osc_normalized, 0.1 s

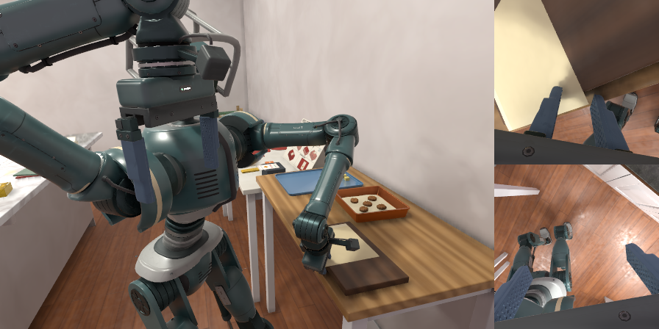R 294 -295 433, 0 0 -100, 0 -100 0, 110. L 365 122 27, 1 54 -84, -2 -84 -54, 35. Base. Camera 552 -542 563, -51 79 -33, 85 52 -5

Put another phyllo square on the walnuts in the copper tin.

[0.000, 0.000, 0.000, 0.000, 0.000, 0.000, -1.00, 0.001, 0.006, 0.028, 0.000, 0.000, 0.000, 0.37, 0.000, 0.000, 0.000]
